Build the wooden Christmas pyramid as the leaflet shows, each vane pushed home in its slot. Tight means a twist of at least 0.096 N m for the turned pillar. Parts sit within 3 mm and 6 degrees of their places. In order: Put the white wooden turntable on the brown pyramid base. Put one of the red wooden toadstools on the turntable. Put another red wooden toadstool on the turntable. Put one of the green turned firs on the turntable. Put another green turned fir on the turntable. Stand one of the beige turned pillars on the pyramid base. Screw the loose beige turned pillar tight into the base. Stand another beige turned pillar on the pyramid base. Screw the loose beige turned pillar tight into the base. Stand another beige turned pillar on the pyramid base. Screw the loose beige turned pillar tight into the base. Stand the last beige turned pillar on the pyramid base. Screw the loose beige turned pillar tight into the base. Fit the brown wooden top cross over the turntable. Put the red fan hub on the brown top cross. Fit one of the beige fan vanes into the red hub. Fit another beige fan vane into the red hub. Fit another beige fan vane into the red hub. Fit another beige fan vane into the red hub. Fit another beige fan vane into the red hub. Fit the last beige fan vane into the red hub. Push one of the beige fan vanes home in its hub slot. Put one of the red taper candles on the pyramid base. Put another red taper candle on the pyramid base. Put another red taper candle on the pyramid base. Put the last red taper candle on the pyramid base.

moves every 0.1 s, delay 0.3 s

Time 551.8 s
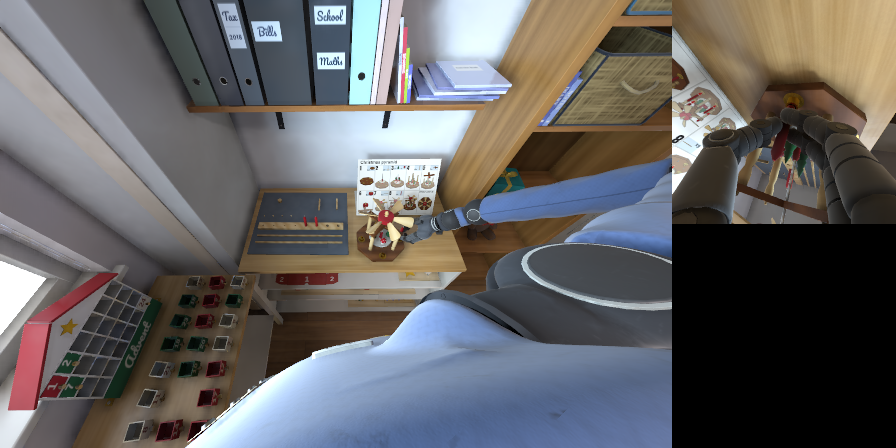C554 R582722399456583535471524407000t500486676i515505676m485514678e673566323 E477553

hold
hold
R500497498
R500494498
R499493499
R499493499
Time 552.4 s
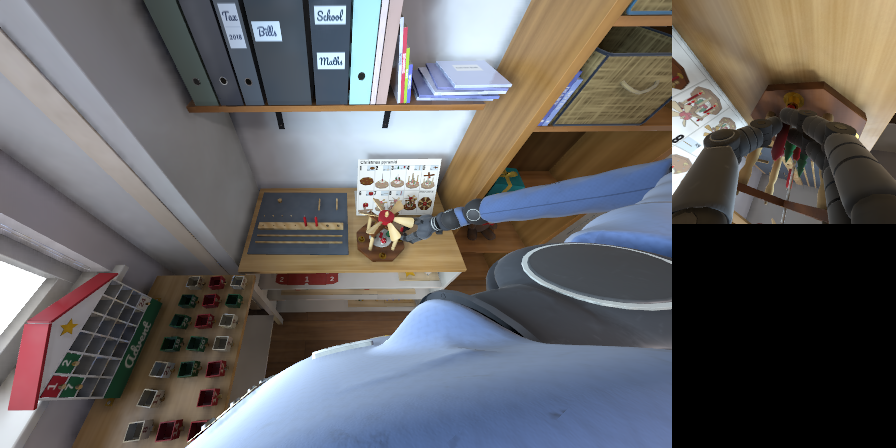C554 R582722399456583535471524407000t500486676i515504676m485514678e673566322 E477553

hold
hold
hold
hold
hold
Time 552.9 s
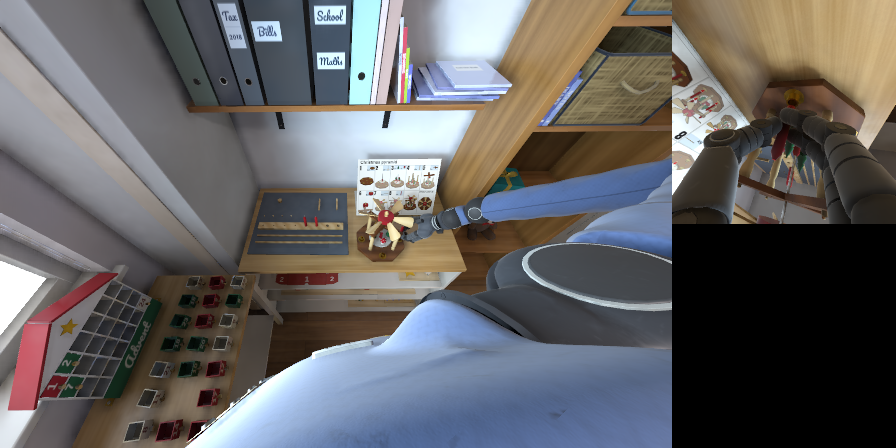C554 R582720399456583535471524407000t500486676i515504676m485514678e674565321 E477553

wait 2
R500499499
R500501498501500500500
R500503497502500499500
R500502497
R500501498
R500500499
R500500499
R499500499
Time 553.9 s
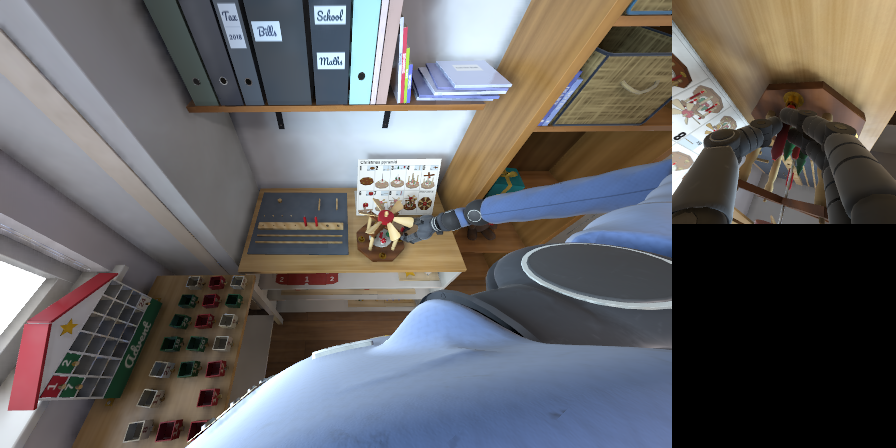C554 R582721399457583536471525408000t500486676i515504676m485514678e673566322 E477553

R499500499
hold
R500499499
R499500498
hold
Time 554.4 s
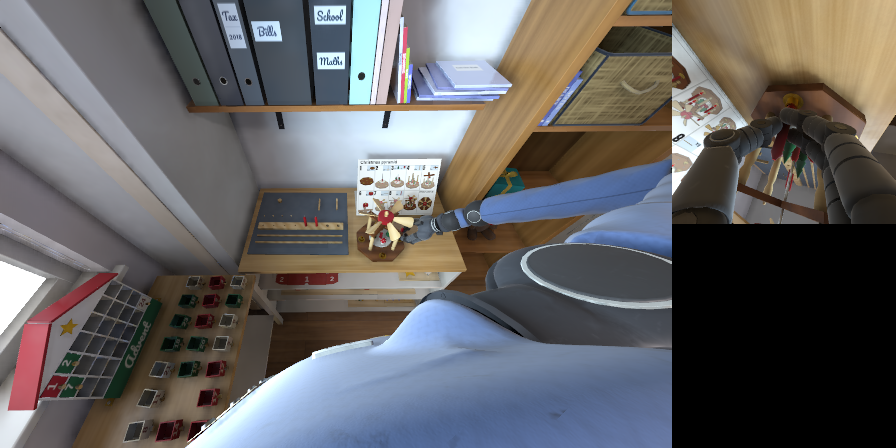C554 R583722399457583536471525408000t500486676i515504676m485514678e673566322 E477553

hold
Rt500504498i500502500m500490496
R499499499t500502499i500504501m500493497
R499501499
R500503499
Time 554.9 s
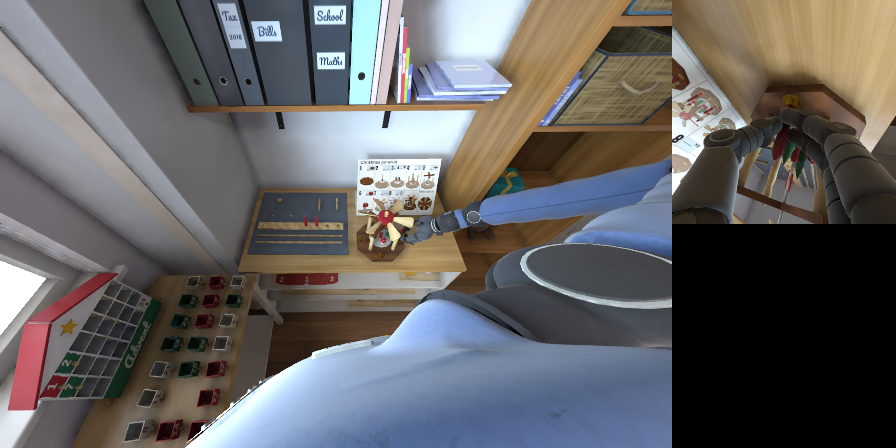C554 R583722399457583536471525408000t500486676i515504676m485514678e673566322 E477553

R500503499
R499503499
R499503499
R499503499
R500503499
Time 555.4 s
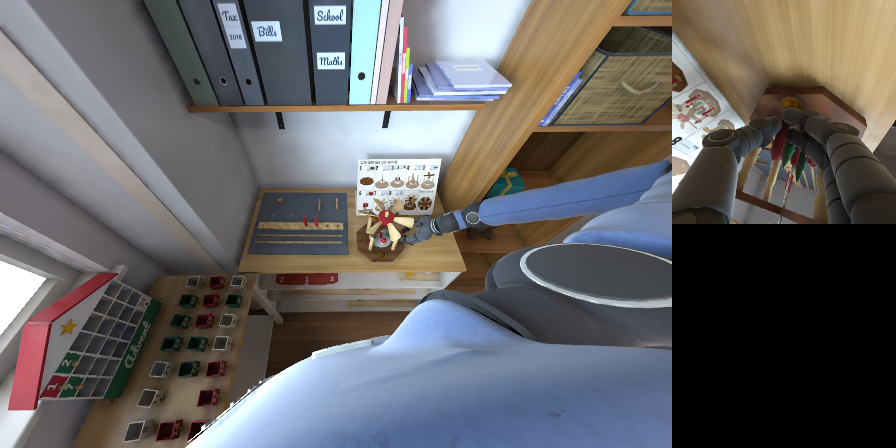C554 R583724399457583536471525408003t500485677i515507676m485513678e673567323 E477553

R500502499
Rm500494498
Rt500505498i500499500m500494498
Rt500506498i500498500m500493498
Rt500507497
Rt500508497i500497499m500492497
